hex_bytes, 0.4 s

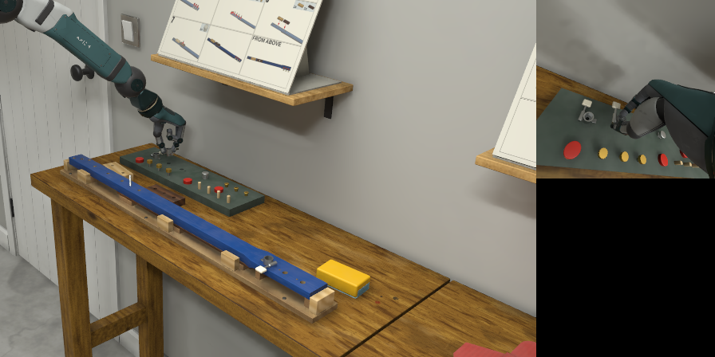R -236 612 1608, -6 99 12, 88 0 48, 5, tips 15 32 124, 15 60 126, 7 44 64. Base. Camera 1547, 2 39 92, 100 -5 0

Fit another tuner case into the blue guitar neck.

7C376C7CC7FE7FF80FFFF80080080080080080080180E7F0800800800
